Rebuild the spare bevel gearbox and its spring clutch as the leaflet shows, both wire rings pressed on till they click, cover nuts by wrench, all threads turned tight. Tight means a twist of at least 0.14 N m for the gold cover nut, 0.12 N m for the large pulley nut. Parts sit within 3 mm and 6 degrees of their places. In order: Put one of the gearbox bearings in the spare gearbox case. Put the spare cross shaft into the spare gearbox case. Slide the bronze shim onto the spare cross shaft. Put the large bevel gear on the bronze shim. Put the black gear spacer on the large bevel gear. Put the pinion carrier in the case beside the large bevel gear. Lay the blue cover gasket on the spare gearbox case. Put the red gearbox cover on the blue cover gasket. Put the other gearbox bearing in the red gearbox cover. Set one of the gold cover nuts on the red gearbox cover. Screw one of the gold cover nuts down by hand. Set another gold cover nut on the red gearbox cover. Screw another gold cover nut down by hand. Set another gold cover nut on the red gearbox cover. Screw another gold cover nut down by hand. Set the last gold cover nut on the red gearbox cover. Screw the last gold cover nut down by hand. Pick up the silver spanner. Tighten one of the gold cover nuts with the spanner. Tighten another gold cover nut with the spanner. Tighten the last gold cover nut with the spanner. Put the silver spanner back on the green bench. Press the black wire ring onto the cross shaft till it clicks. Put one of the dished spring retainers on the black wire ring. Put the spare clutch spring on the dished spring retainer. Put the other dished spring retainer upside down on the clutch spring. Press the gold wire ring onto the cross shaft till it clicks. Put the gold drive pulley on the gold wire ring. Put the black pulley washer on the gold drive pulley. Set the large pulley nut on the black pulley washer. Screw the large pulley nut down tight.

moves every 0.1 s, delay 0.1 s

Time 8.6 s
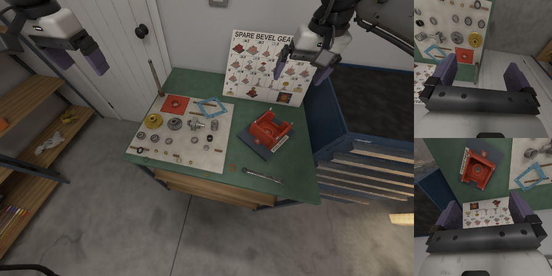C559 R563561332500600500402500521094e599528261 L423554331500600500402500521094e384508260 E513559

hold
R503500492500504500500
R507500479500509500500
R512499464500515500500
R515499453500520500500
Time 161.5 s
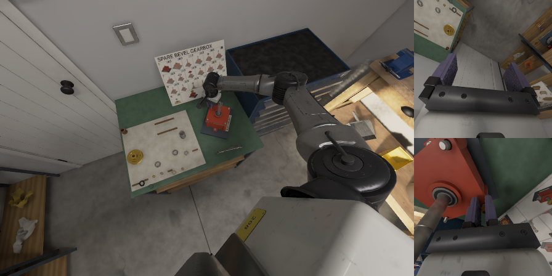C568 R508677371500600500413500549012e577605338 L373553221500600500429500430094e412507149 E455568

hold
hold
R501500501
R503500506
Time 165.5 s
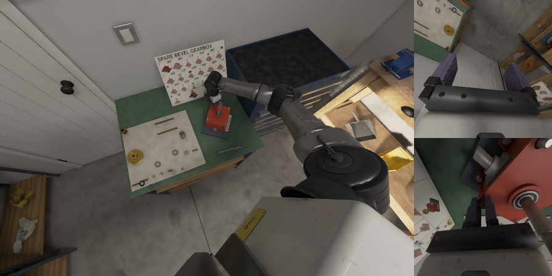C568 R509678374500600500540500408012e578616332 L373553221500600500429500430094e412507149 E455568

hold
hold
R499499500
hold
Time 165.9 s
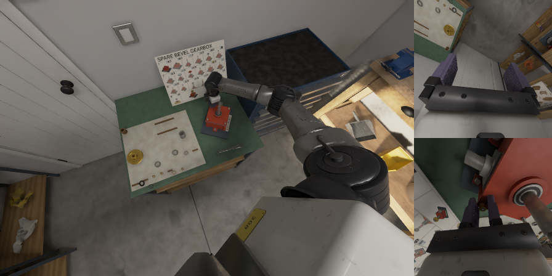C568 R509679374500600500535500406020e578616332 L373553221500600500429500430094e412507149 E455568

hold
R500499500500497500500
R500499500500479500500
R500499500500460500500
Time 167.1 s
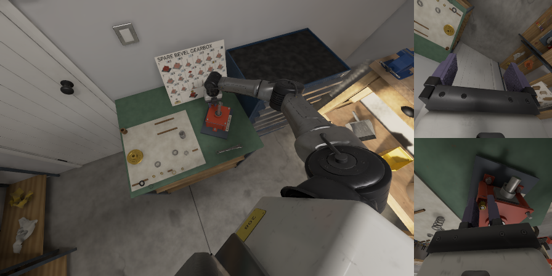C568 R509679373500600500592500540020e578610335 L373553221500600500429500430094e412507149 E455568

R500500500500448500500
R500500500500448500500
R500500500500447500500
R500500500500447500500
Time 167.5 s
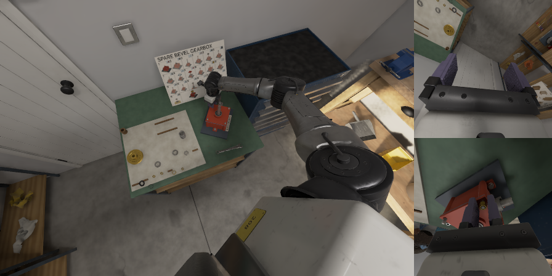C568 R509679373500600500539500592020e578608336 L373553221500600500429500430094e412507149 E455568

R500500500500447500500
R500500500499448500500
R500500500499448500500
R500500501500447500500
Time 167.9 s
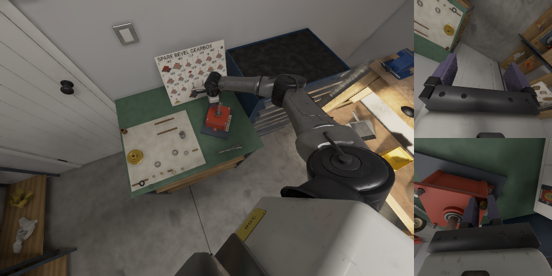C568 R509679373500600500465500594020e577606337 L373553221500600500429500430094e412507149 E455568

R500500500500447500500
R500500499500447500500
R499500500500447500500
R500500501500451500500
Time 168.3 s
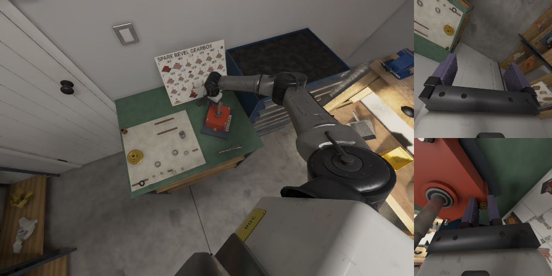C568 R509679373500600500410500543020e577604338 L373553221500600500429500430094e412507149 E455568

R500500500500469500500
R501500500500488500500
R500500500
R500500500500500500487
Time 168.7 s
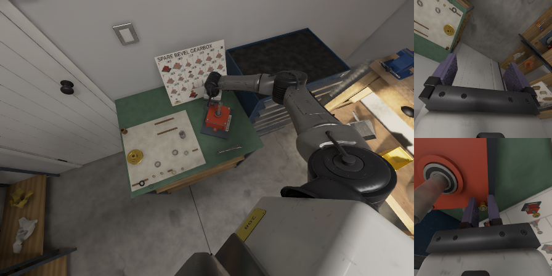C568 R509679373500600500401500517020e577604338 L373553221500600500429500430094e412507149 E455568

hold
R500500500
hold
hold
hold
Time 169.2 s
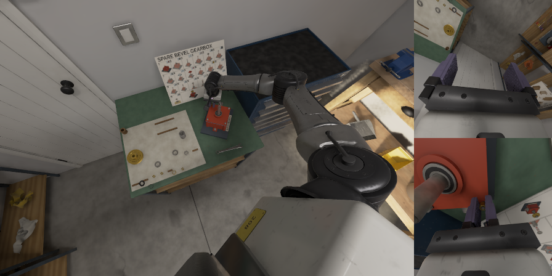C568 R509679373500600500401500517012e577604338 L373553221500600500429500430094e412507149 E455568

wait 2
R501500500500521500500
R501500500500542500500
R501500500500552500500
R501500500500553500500
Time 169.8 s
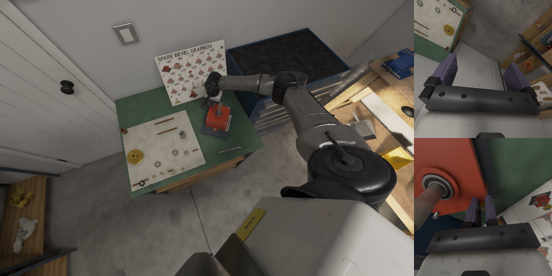C568 R509679373500600500415500552012e577605338 L373553221500600500429500430094e412507149 E455568

R501500500500553500500
R501500500500553500500
R501500500500553500500
R501499500500553500500
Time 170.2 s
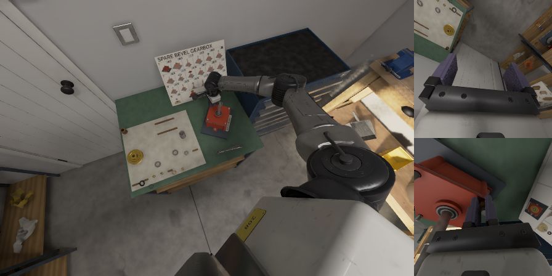C568 R509679374500600500475500597012e578607337 L373553221500600500429500430094e412507149 E455568

R501499500500553500500
R501499500500553500500
R501499500500552500500
R501499500500552500500
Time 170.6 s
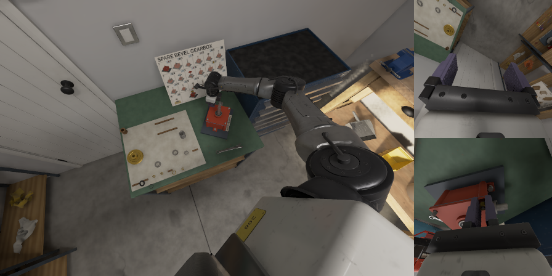C568 R509679374500600500549500587012e578609336 L373553221500600500429500430094e412507149 E455568

R501499500500553500500
R501499500500553500500
R501499499500552500500
R501499499500553500500
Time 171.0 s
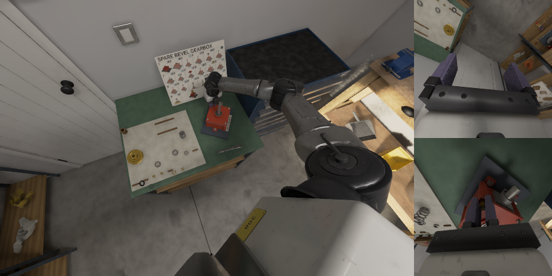C568 R509679374500600500595500530012e578612335 L373553221500600500429500430094e412507149 E455568

R501499499500553500500
R501499499500553500500
R500499499500553500500
R500499499500553500500
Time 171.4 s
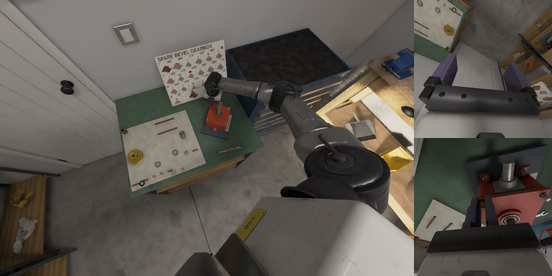C568 R509679374500600500590500455012e578614333 L373553221500600500429500430094e412507149 E455568

R500499500500552500500
R500499500500549500510
R500499500500532500508
hold
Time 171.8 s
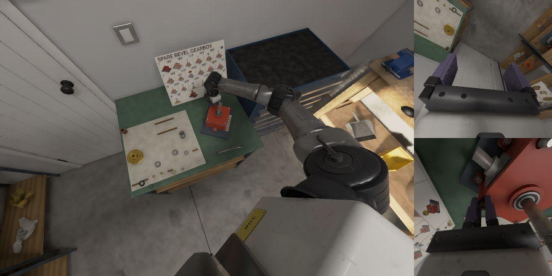C568 R509679374501600500539500408012e577617332 L373553221500600500429500430094e412507149 E455568

hold
hold
hold
R500500499500497500500
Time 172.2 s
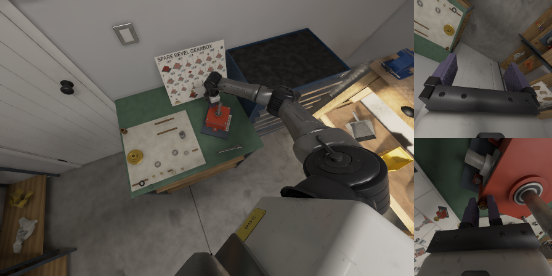C568 R509679374501600500535500406020e577617332 L373553221500600500429500430094e412507149 E455568

R500500500500479500500
R500500500500459500500
R500500500500449500500
R500500500500447500500
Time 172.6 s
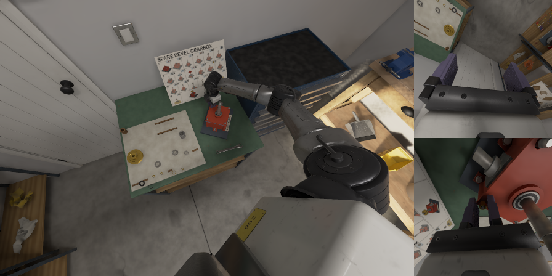C568 R509679374500600500568500426020e578615333 L373553221500600500429500430094e412507149 E455568

R500500500499448500500
R500500500499448500500
R501500500500447500500
R500500500500447500500
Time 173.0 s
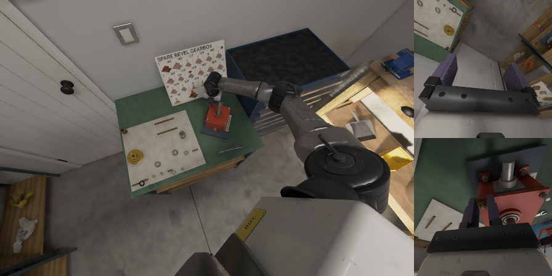C568 R509679373501600500600499493020e578612334 L373553221500600500429500430094e412507149 E455568

R500500500500447500500
R499499500500448501500
R500500500500448500500
R501500500500448500500
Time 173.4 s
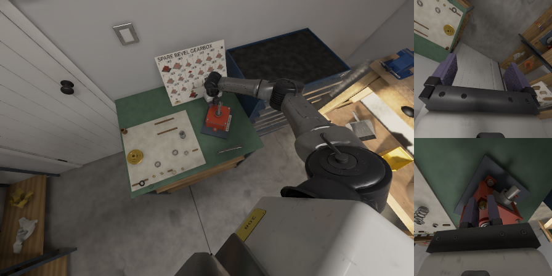C568 R509679373500600500577500564020e578610336 L373553221500600500429500430094e412507149 E455568

R500500500500447500500
R500500500500447500500
R500500500500448500500
R500499501499448500500
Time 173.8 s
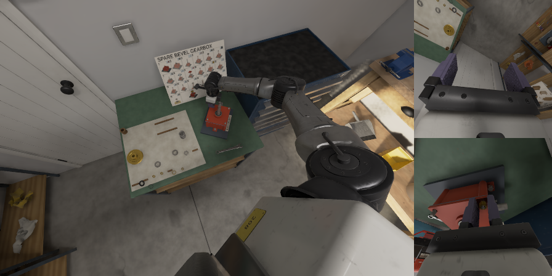C568 R509679373500600500512500599020e578607337 L373553221500600500429500430094e412507149 E455568

R500500500499447500500
R500500500500447500500
R500500499500447500500
R500500500500447500500
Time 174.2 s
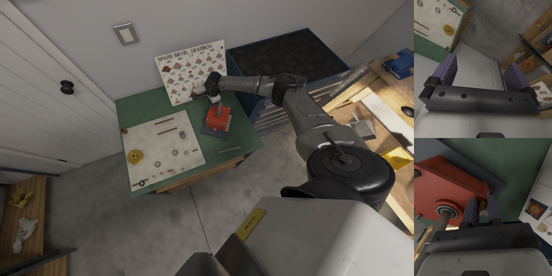C568 R509679373500600500440500580020e577605338 L373553221500600500429500430094e412507149 E455568

R500500500500447500500
R500499500500451500500
R500500500500469500500
R500500500500488500500
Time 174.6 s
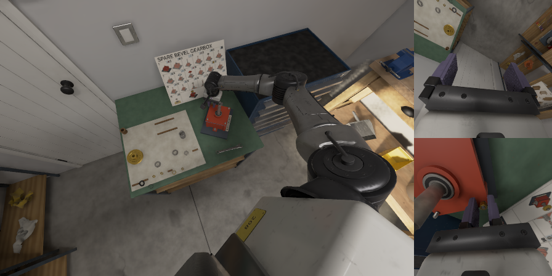C568 R509679373500600500402500521020e577604338 L373553221500600500429500430094e412507149 E455568

hold
R500500500500500500487
hold
hold
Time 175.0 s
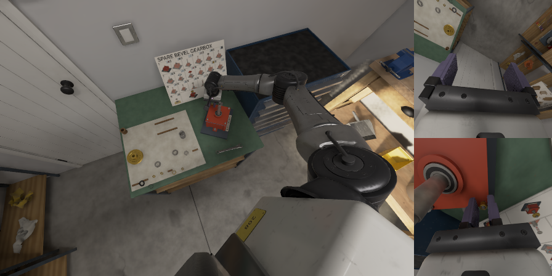C568 R509679373500600500401500517020e577604338 L373553221500600500429500430094e412507149 E455568

hold
hold
hold
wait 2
R501500500500521500500
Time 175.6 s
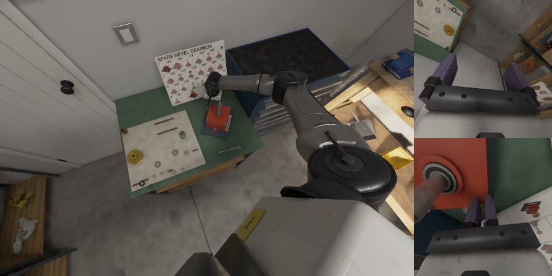C568 R509679373500600500401500517012e577604338 L373553221500600500429500430094e412507149 E455568

R501500500500542500500
R501500500500552500500
R501500500500553500500
R501500500500553500500
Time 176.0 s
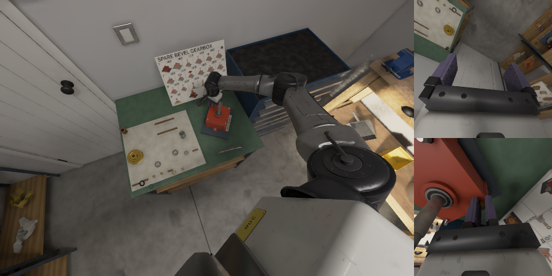C568 R509679373500600500433500574012e578606337 L373553221500600500429500430094e412507149 E455568

R501500500500553500500
R501500500500553500500
R501500500500553500500
R501500500500552500500
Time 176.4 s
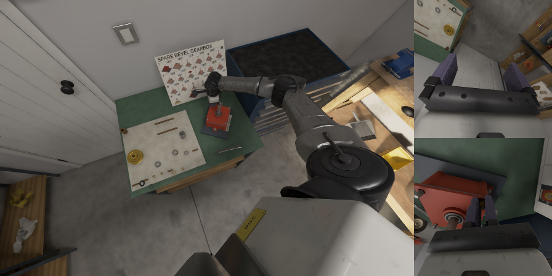C568 R509679374500600500503500600012e578608336 L373553221500600500429500430094e412507149 E455568

R501500500500552500500
R501500500500553500500e500502499
R501500500500553500500
R501500500500553500500
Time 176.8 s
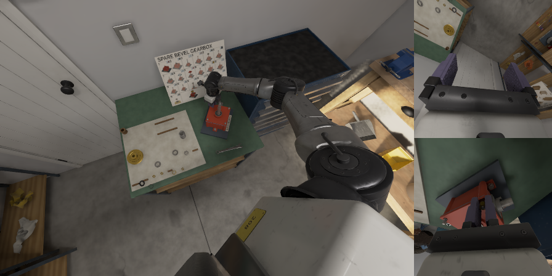C568 R509679374500600500571500570012e578609336 L373553221500600500429500430094e412507149 E455568

R501500499500553500500
R501500499500553500500
R501500499500552500500
R501500499500552500500
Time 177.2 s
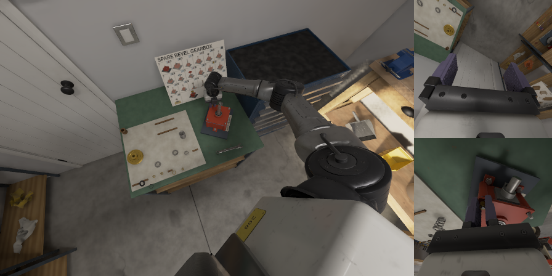C568 R509679374500600500600500502012e578612334 L373553221500600500429500430094e412507149 E455568

R501499499499553500500
R500499499499553500500
R500499499500552500500
R500499499500552500500
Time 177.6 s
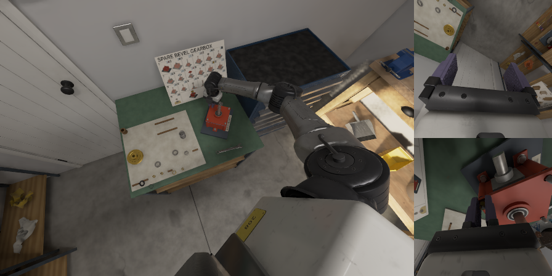C568 R509679374500600500574500432012e578614333 L373553221500600500429500430094e412507149 E455568

R500499500500549500510
R500499500500532500508
hold
R500499500500502500500
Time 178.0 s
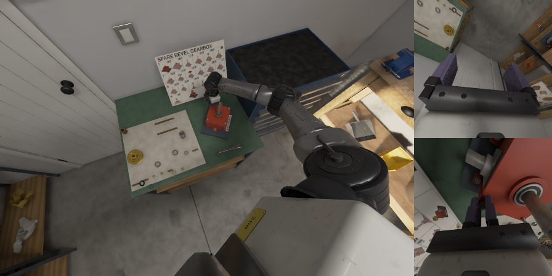C568 R509679374500600500535500406015e578616332 L373553221500600500429500430094e412507149 E455568

hold
hold
R500500499500496500500
R500500500500479500500
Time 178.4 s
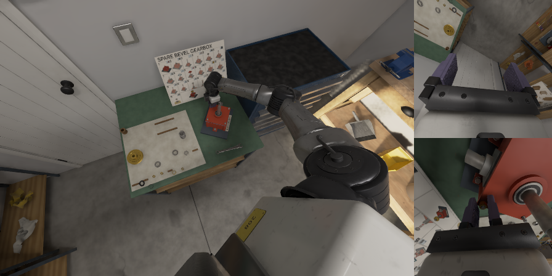C568 R509679373500600500536500407020e578616332 L373553221500600500429500430094e412507149 E455568

R500500500500460500500
R500500500500449500500
R500500500500447500500
R500500500500447500500
